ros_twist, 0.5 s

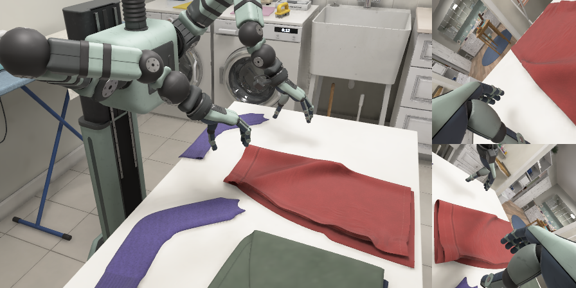R 435 -179 161, 13 10 -99, 78 60 17, 60, tips 12 3 105, 18 75 106, 3 76 105, -11 76 102. L 502 117 111, 0 1 -100, -98 -21 -1, 81, tips 12 10 103, 18 -89 104, 3 -89 105, -11 -90 102. Base. Camera 785 -921 640, -40 76 -51, 89 46 -1

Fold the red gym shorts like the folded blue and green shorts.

right_twist: {linear: {x: 0.003, y: 0.000, z: -0.002}, angular: {x: 0.00, y: 0.00, z: 0.00}}
right_gripper: {position: 0.060}
right_thumb: {thumb_x: 0.000, thumb_y: 0.000, thumb_z: 0.000}
right_index: {index_x: 0.000, index_y: 0.000, index_z: 0.000}
right_middle: {middle_x: 0.000, middle_y: 0.000, middle_z: 0.000}
right_ring: {ring_x: 0.000, ring_y: 0.000, ring_z: 0.000}
left_twist: {linear: {x: 0.002, y: 0.000, z: -0.002}, angular: {x: 0.00, y: 0.00, z: 0.00}}
left_gripper: {position: 0.081}
left_thumb: {thumb_x: 0.000, thumb_y: 0.000, thumb_z: 0.000}
left_index: {index_x: 0.000, index_y: 0.000, index_z: 0.000}
left_middle: {middle_x: 0.000, middle_y: 0.000, middle_z: 0.000}
left_ring: {ring_x: 0.000, ring_y: 0.000, ring_z: 0.000}
cmd_vel: {linear: {x: -0.080, y: 0.000}, angular: {z: 0.002}}
